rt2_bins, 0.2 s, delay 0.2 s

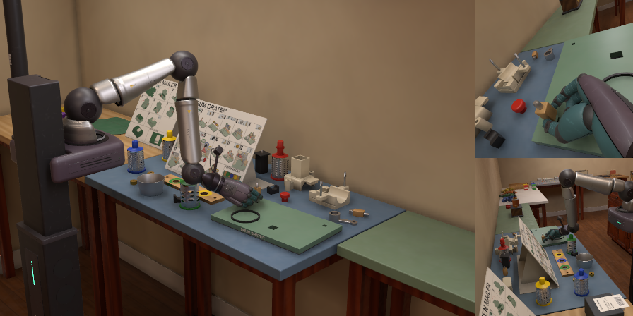R 519 -295 927, 85 3 -52, 1 -100 -5, 7, tips 16 31 124, 15 62 125, 7 44 64, -10 43 57, -21 41 52. Base. Camera -938 -1719 1759, 66 68 -32, 72 -69 0

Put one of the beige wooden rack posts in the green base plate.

0 128 128 128 129 128 128 255 128 129 128 128 126 128 128 128 128 128 128 128 128 128 128 128 128 128
